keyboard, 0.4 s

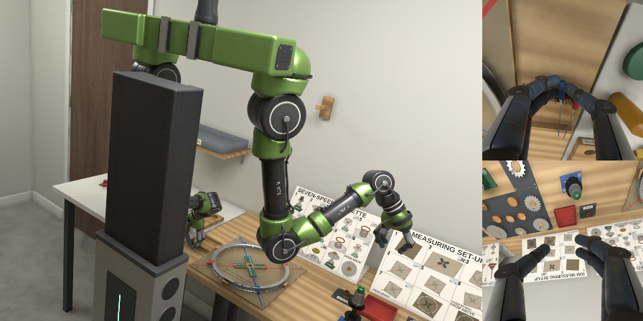R 573 560 1077, 25 93 28, -74 0 67, 38, tips 0 -28 145, 12 27 147, -12 27 147. L -74 894 1479, 2 100 3, -86 0 50, 6, tips 0 11 145, 12 -12 147, -12 -12 147. Base. Camera 914, 5 31 95, 99 -16 0

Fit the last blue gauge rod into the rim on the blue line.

L> d7 r27 w7 q10 l1 x6
